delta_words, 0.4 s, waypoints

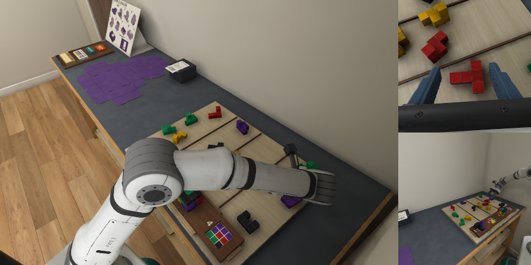R 182 641 464, -24 71 66, 94 0 34, 66. Camera 725, -4 69 73, 100 6 0

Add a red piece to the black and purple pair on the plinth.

R down 46 tipaway 0
